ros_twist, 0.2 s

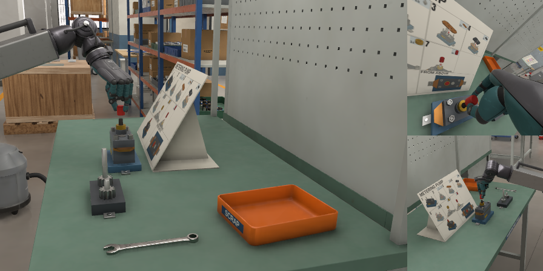R 646 360 164, 0 1 -100, 88 -48 0, 0, tips 15 33 122, 16 64 122, 7 31 72, -8 29 66, -17 31 57. Base. Camera 848 -760 388, 3 96 -26, 100 -2 3

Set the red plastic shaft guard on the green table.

twist: {linear: {x: -0.038, y: -0.056, z: 0.030}, angular: {x: 0.00, y: 0.00, z: 0.00}}
gripper: {position: 0.000}
thumb: {thumb_x: 0.000, thumb_y: 0.000, thumb_z: 0.000}
index: {index_x: 0.000, index_y: 0.000, index_z: 0.000}
middle: {middle_x: 0.000, middle_y: 0.000, middle_z: 0.000}
ring: {ring_x: 0.000, ring_y: 0.000, ring_z: 0.000}
little: {little_x: 0.000, little_y: 0.000, little_z: 0.000}
cmd_vel: {linear: {x: 0.000, y: 0.000}, angular: {z: 0.00}}
